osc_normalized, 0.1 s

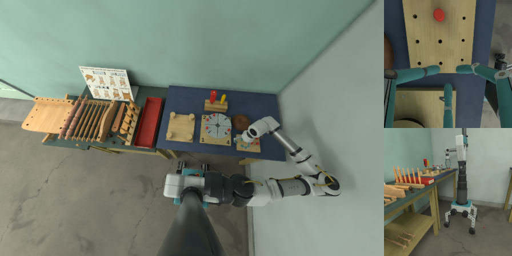R 349 -337 897, -1 0 -100, -87 50 0, 33, tips 0 -23 199, 19 12 199, -20 12 199. Base. Camera 63 -5 1851, 36 4 -93, 11 -99 -1

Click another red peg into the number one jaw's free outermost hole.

[0.008, -0.018, 0.001, 0.000, 0.000, 0.056, 0.58, 0.000, 0.000, 0.000, 0.000, 0.000, 0.000, 0.000, 0.000, 0.000, 0.000, 0.000, 0.000]
